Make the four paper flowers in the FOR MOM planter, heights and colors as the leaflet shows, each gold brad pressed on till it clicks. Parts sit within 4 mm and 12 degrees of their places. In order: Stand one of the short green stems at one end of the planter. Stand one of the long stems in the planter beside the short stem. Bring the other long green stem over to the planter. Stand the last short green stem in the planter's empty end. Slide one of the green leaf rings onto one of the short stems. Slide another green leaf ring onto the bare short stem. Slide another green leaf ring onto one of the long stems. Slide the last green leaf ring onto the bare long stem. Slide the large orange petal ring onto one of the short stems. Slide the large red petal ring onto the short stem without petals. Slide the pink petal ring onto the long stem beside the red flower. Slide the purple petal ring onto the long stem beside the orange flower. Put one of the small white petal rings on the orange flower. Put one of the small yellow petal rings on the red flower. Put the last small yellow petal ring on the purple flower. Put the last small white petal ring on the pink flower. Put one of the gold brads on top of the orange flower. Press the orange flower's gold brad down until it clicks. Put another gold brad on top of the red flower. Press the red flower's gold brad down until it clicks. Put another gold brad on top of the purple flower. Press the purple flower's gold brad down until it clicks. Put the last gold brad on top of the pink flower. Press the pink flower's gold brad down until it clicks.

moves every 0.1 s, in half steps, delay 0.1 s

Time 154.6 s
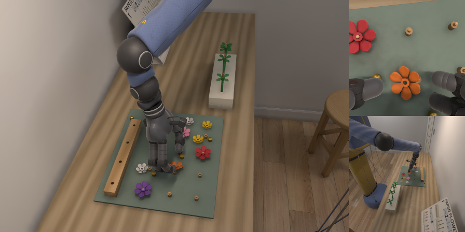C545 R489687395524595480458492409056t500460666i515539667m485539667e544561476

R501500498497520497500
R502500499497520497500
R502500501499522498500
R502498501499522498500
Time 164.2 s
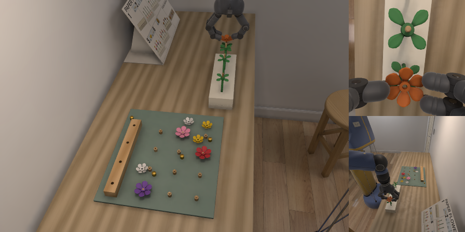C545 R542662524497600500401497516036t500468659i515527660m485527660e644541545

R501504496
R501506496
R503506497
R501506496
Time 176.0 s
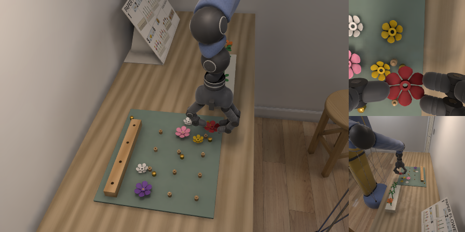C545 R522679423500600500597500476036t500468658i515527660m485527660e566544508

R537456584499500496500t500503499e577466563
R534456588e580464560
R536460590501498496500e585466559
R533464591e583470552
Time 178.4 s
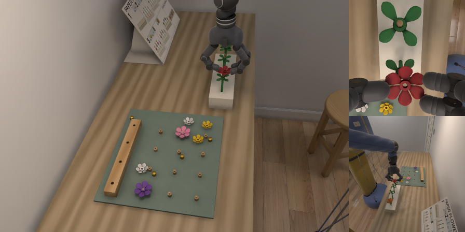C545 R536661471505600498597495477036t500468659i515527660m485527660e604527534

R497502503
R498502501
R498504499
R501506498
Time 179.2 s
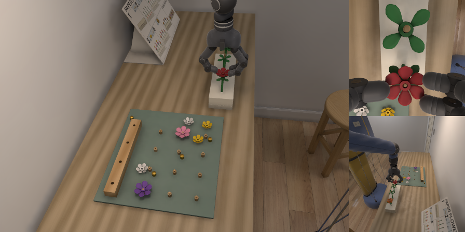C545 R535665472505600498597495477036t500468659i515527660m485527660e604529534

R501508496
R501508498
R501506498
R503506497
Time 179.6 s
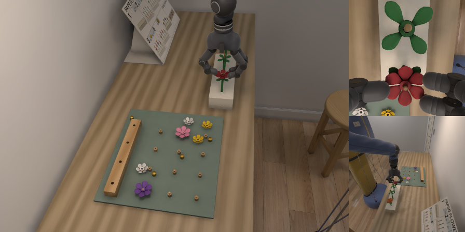C545 R534667472505600498597495477036t500468659i515527660m485527660e603530534

hold
hold
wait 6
R501498498501500498500t500502500i500498499m500499500
Rt500501500i500499500m500499500
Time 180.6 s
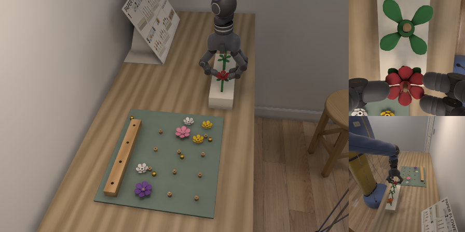C545 R535668472504600498597495477036t500468658i515527660m485527660e603531534

Rt500499500i500501500m500501500
R501498496t500497500i500503500m500503500
Rt500495500i500505500m500505500
Rt500494502i500508502m500509502
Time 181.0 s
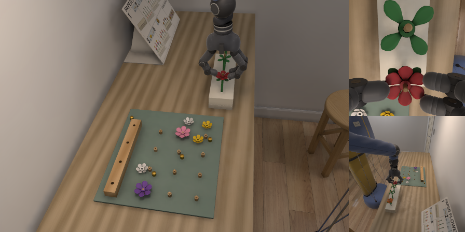C545 R535668472505600498597494477037t500468659i515528660m485527660e603531534

Rt500493506i500509506m500510506
Rt500496506i500507506m500508506
hold
hold
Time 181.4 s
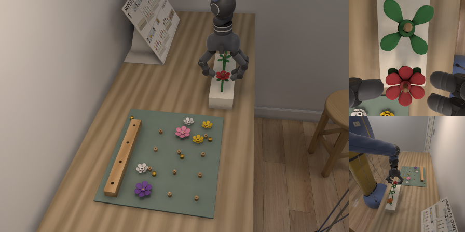C545 R535668472505600498597494477054t500461662i515537664m485537664e603531534

hold
hold
R497488495
R491470487
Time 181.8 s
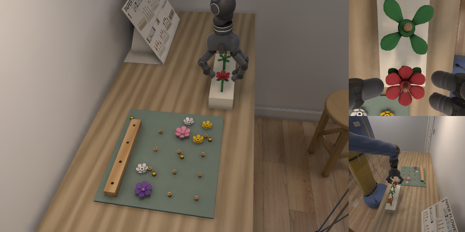C545 R535668472505600498597494477057t500460665i515539667m485539667e603531534

R477464472
R455474449501500502500
R439494433
R432512427501502502500e416514454
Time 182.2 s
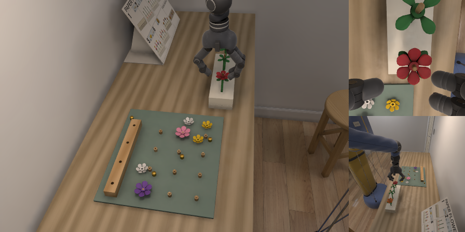C545 R531663468505600498597495477056t500460665i515539667m485539667e597529531

R435528426
R442540428501502504500
R445546431
R447552432501502504500
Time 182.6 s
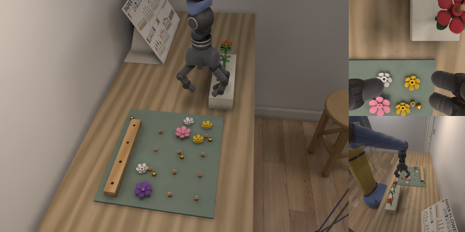C545 R514668450503600499597497476056t500460665i515539667m485539667e579534519

R447556432503502505500e438544444
R451558435503502505500e442542443
R457552443501502504500
R469540457
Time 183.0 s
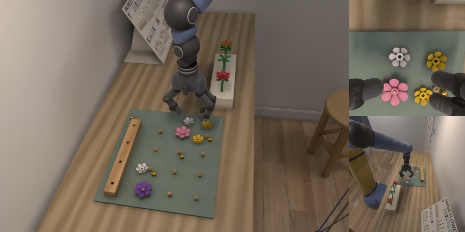C545 R504680438501600500597499475056t500460665i515539667m485539667e564543506

R481526471
R490514484
R495506490
hold
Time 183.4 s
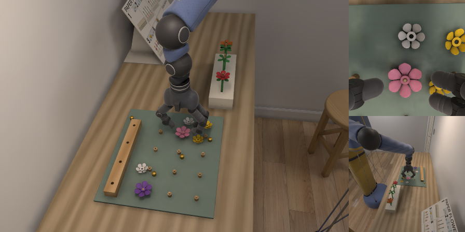C545 R497688429501600500597500474056t500460665i515539667m485539667e558549499

hold
hold
R502510499500492500500t500504495i500495493m500495493
R502520499500484500500t500505493
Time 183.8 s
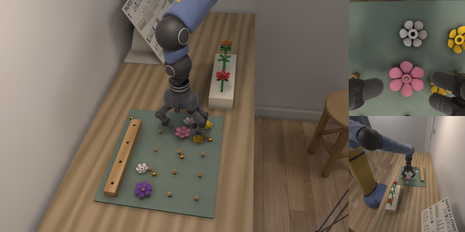C545 R496689429500600500597500475056t500460665i515539667m485539667e558550499

R502522499500488500500i500495495m500495495
R501518498500494500500i500496499m500496499
R501510498i500495500m500496500
Rt500501501i500495500m500495500
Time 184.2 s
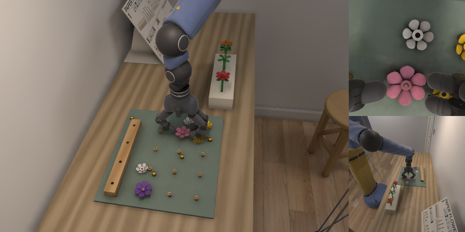C545 R497694429501600500599499483045t500465658i515532660m485533660e557552498

Rt500502501i500495500m500495500
Rt500503501i500495500m500495500
Rt500503500i500500499m500499500
Rt500501500i500499500
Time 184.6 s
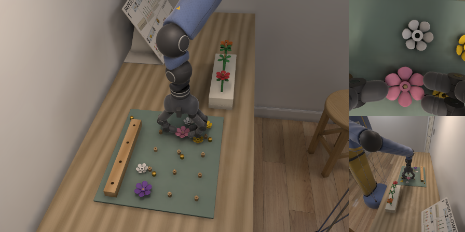C545 R497694429500600500599500483038t500467659i515528661m485528661e558552498

Rt500502499i500498499m500498499
Rt500503499i500497499
R501492496m500497499
R501482496i500497499
R501474498
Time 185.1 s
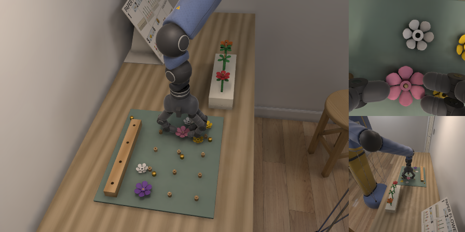C545 R497694429500600500598500483037t500469658i515528660m485528660e558552498

R502470499i500497499
R502480499
hold
hold
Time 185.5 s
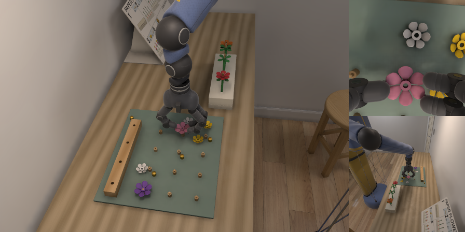C545 R497689429500600500599500483036t500469659i515528660m485527660e558549499

R516486511e511488514
R532472526e524476530
R546456541
R555448552501502498500
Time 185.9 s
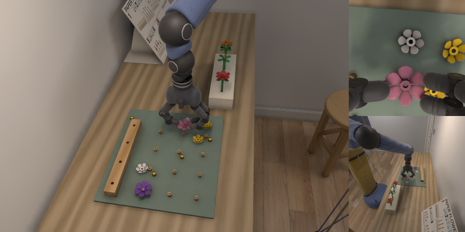C545 R500686432500600500598500483036t500469659i515528660m485527660e561546502

R560446558
R559446562499504498500
R558448563499504496500e569464556
R558448565501504496500e565460549
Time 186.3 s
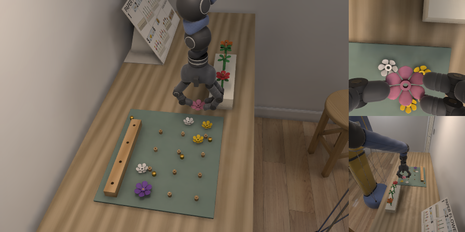C545 R513675445500600500598500481036t500469659i515528660m485527660e575538516

R556450565501504496500
R557452567499504496500
R556452571499504496500
R553456572
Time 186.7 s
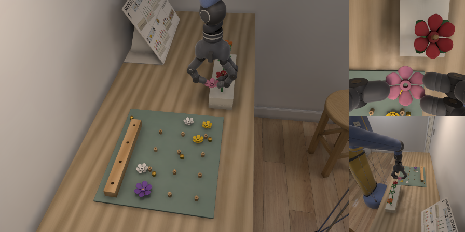C545 R525664460502600500597498478036t500469659i515528660m485527660e592530528

R551458572501502496500e577468536
R549460567
R536468553
R526478537
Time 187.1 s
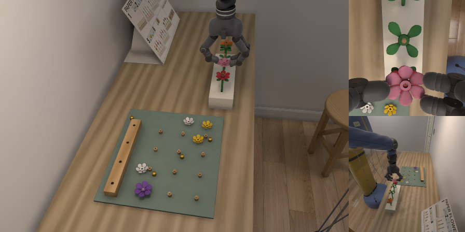C545 R537655477503600499597496476036t500469659i515527660m485527660e610523537

R516486524
R509492511
hold
R501496498
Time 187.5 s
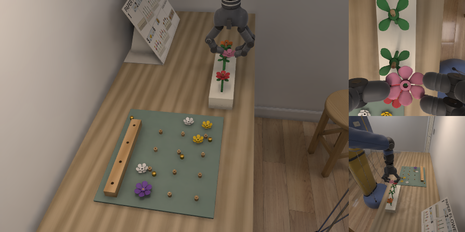C545 R541652483504600499597496476036t500469659i515527660m485527660e617522539

hold
hold
hold
R499498502
R496498505
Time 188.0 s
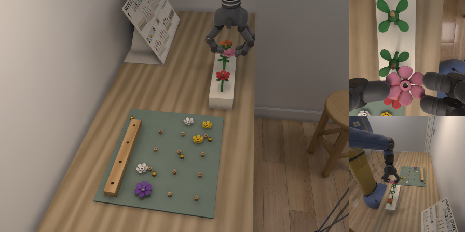C545 R541652484504600500597496476036t500469659i515527660m485527660e617522539

R496496507
R496496507
R496498507
R496500505
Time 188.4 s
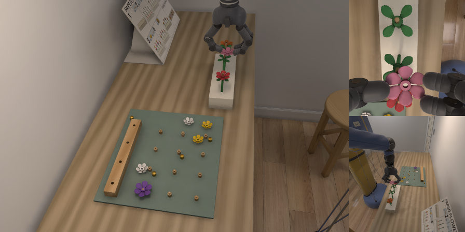C545 R539652486504600499597496476036t500469659i515527660m485527660e618522539

R496498505502500499500
R496498505
R494500505
R496500505
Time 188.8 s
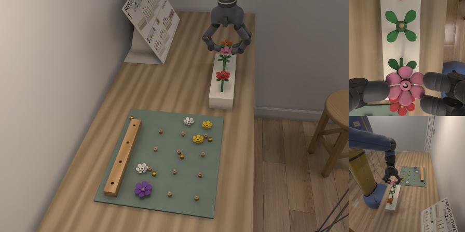C545 R538653488505600500597495476036t500469659i515527660m485527660e617522539

R499500504
R499502502
R500504500
R499506496
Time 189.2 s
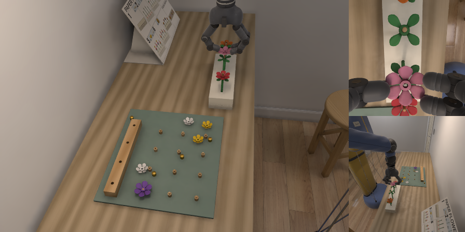C545 R538654489505600500597495476036t500469659i515527660m485527660e617522539

R499508496
R501506496
R503506497
R501506498
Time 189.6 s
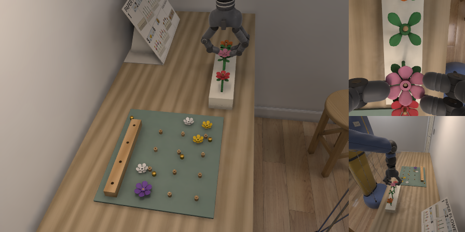C545 R538656489505600500597495476036t500469659i515527660m485527660e616524539

R501508498e496500499
R501508496e496502499
R501506496
R502506499
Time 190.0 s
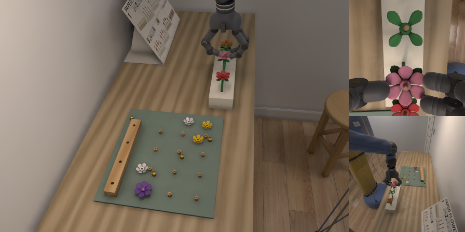C545 R537658489505600500597495476036t500469659i515527660m485527660e615524539

R502502499
hold
hold
hold
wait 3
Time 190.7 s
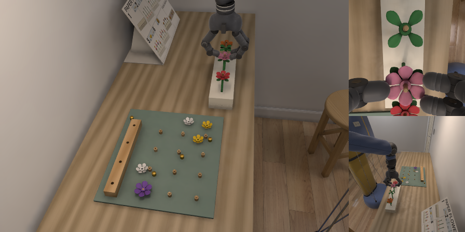C545 R538659489505600500597495476036t500469659i515527660m485527660e615525539

hold
Rt500503499m500498499
Rt500500501i500500501m500501501
Rt500496505i500506505m500507505
Rt500493505i500509505m500512507
Rt500491505i500511505
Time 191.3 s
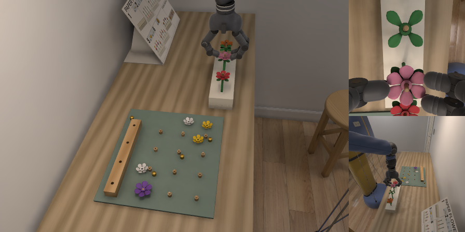C545 R538659489505600500597495476038t500468660i515529662m485528661e615525539

Rt500494503i500507503
hold
hold
R499494496
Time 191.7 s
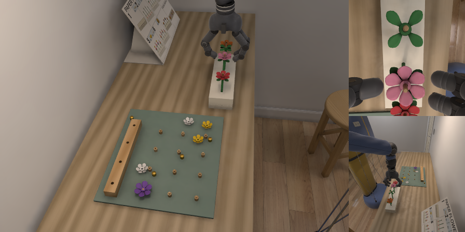C545 R538659489505600500597495476056t500460666i515539667m485538667e615525539

R494480486t500500499
R486468471
R470476447
R454492424
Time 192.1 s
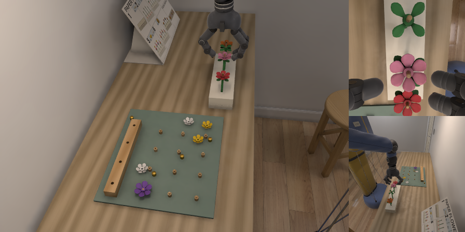C545 R535655485505600500597496476057t500460665i515539667m485539667e613523538

R445506410e415512464
R446516409499498502500e416512460
R449520407e417516456
R450520410
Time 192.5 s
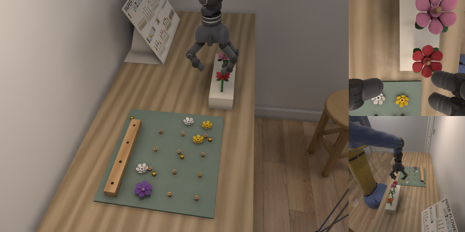C545 R523658466505600500597496477057t500460665i515539667m485539667e595525530

R448520409499498502500
R448520409
R448520409499498504500e425524444
R448520409501498504500
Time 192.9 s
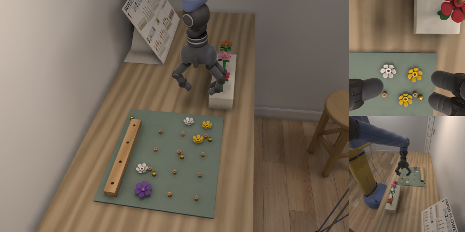C545 R511663446504600500597496478057t500460665i515539667m485539667e576530518

R448518409
R446518409499498502500
R448522409499496504500
R448522409e440524430
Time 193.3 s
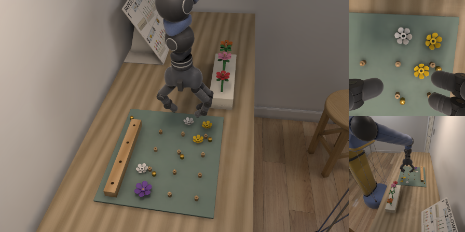C545 R499668426503600500598497480057t500460665i515539667m485539667e559535502

R448522409499498502500e440522423
R449524412499498502500e443528420
R449526412
R447528411501498504500
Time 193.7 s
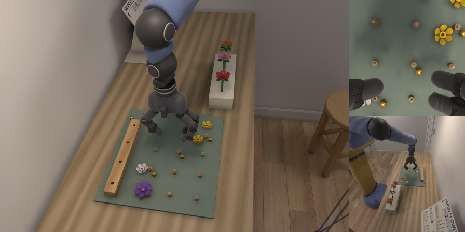C545 R488673409502600500598498481057t500460665i515539667m485539667e546540485

R449530412
R449532414499498504500
R451534414
R455536420
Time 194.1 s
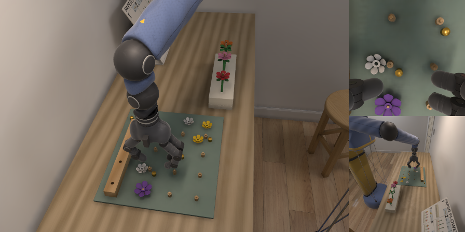C545 R475682387501600500598499482057t500460665i515539667m485539667e536548465

R463530435e473522423
R475522453e482516442
R483510472e491514466
R492506485e497512482
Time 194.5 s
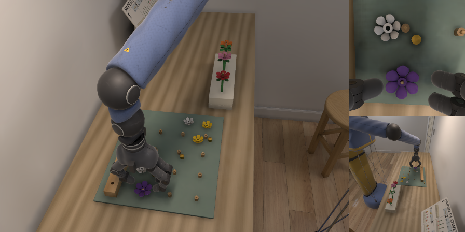C545 R467688374501600500598499483057t500460665i515539667m485539667e530553449

hold
hold
hold
hold
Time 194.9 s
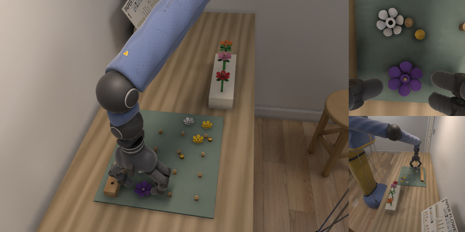C545 R467689373500600500598500483057t500460665i515539667m485539667e529554447

R501510498t500505494i500495493m500495493
R501522498500498500500
R501524498t500504495i500496495
R501518498i500496498m500496498
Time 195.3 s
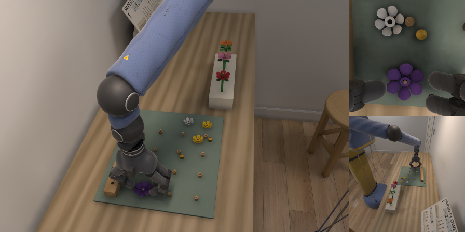C545 R467692373500600500599500483047t500464660i515534661m485534661e529556446

R501510498t500501499i500496500m500495500
Rt500501500i500495500
Rt500502500i500495500m500495500
R501498496t500503500i500495500m500495500
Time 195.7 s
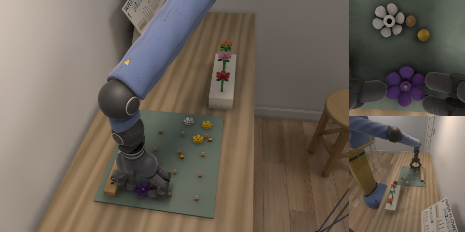C545 R466694373500600500599500483041t500465658i515530660m485529660e530558445

Ri500495500m500495500
R501498498i500499500m500500501
Rt500503499i500499499m500500499
Ri500499499m500499499
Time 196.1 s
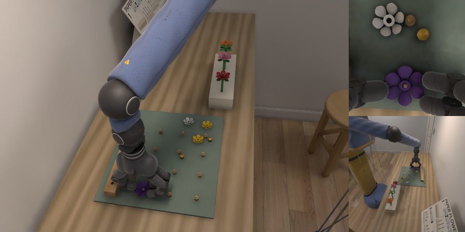C545 R466694373500600500599500483037t500467659i515527661m485526660e530558445

R501492498t500504500i500497499m500498499
R501484498t500503500
R501474498m500497499
R502470499t500503499i500496499
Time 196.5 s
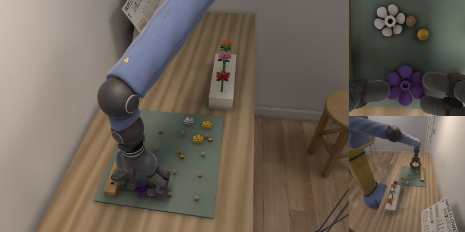C545 R466692373500600500599500483036t500469659i515527660m485527660e530557446

R502480499
hold
R501498496
hold
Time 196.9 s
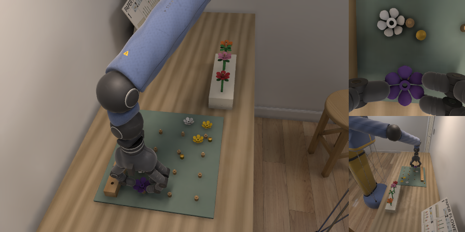C545 R466689373500600500599500483035t500468659i515527660m485526660e529555447

R504496501
R514488517
R524478537
R538472562
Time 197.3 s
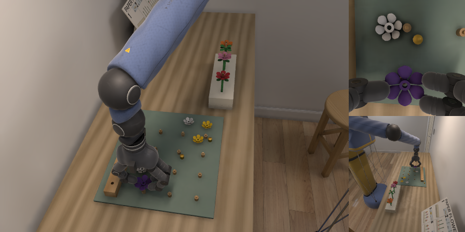C545 R468687376500600500599500483035t500468659i515527660m485526660e530554449

R548468577
R552466585501502498500
R554468585e536468582
R554470583
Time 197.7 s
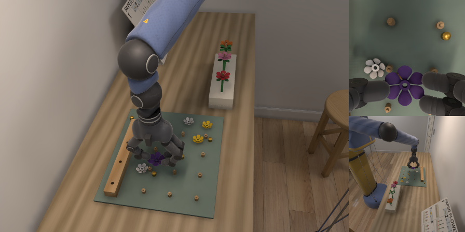C545 R479681394500600500598500483035t500468659i515527660m485526660e537549468

R554470583501502498500
R554470585
R552470585501502496500
R554472585
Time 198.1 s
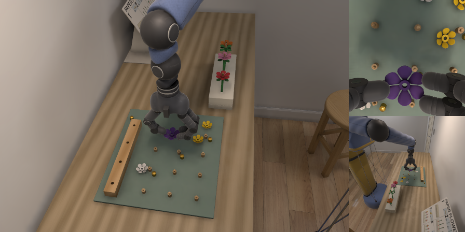C545 R489675410500600500598500482035t500468659i515526660m485526660e547542487

R554470583501502498500e556472569
R554470585502502499500
R554470583
R554470583501502498500
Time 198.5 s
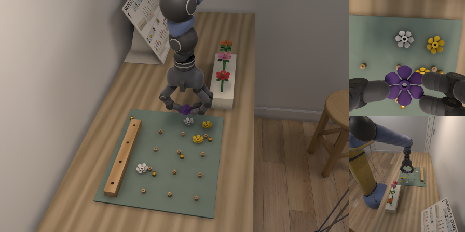C545 R503668433501600501598500480035t500469659i515526660m485526660e561535504

R552468585
R554472585501502496500e570474559
R554472583e572472553
R552468583501502498500
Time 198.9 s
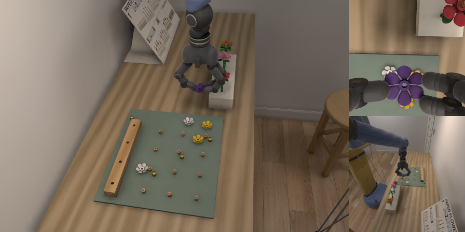C545 R513663450501600501598499479035t500469659i515526660m485526660e578530519

R554468583
R554470585502502499500
R554470585503502497500e582478541
R552470583e583478537
